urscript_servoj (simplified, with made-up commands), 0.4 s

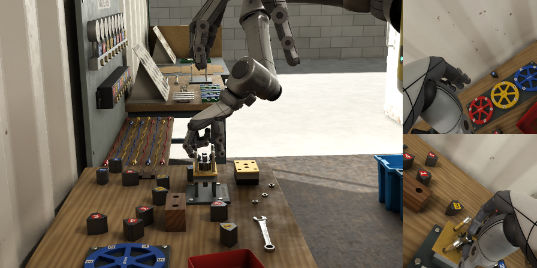R joints 83 63 -125 128 12 -58 123, 547 -215 951, 1 0 -100, 100 -1 1, 9, tips 17 33 122, 19 70 124, 7 47 71, -11 45 63. L joints 85 102 -67 122 -92 67 -136, 499 342 1265, 0 0 -100, -100 0 0, 104, tips 9 10 133, 25 -112 135, 6 -113 135, -11 -113 131. Torso joints 832. Base. Camera 571 1071 1349, -1 -97 -25, -100 2 -2
right: servoj([1.4511, 1.0918, -2.1877, 2.2425, 0.2063, -1.0174, 2.1388])
right: rq_move(233)
right: set_thumb([0.017, 0.033, 0.122])
right: set_index([0.019, 0.070, 0.124])
right: set_middle([0.007, 0.047, 0.071])
right: set_ring([-0.011, 0.045, 0.063])
left: servoj([1.4895, 1.7873, -1.1701, 2.1232, -1.6047, 1.1699, -2.3681])
left: rq_move(0)
left: set_thumb([0.009, 0.010, 0.133])
left: set_index([0.025, -0.112, 0.135])
left: set_middle([0.006, -0.113, 0.135])
left: set_ring([-0.011, -0.113, 0.131])
set_torso([0.832])
set_base([0.000, 0.000, 0.0000])

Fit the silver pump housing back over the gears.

right: servoj([1.4726, 1.1303, -2.1491, 2.2885, 0.2603, -1.0346, 2.0864])
right: rq_move(231)
right: set_thumb([0.017, 0.032, 0.122])
right: set_index([0.018, 0.069, 0.124])
right: set_middle([0.007, 0.048, 0.079])
right: set_ring([-0.011, 0.043, 0.070])
left: servoj([1.4864, 1.7886, -1.1720, 2.1270, -1.6085, 1.1654, -2.3651])
set_torso([0.834])
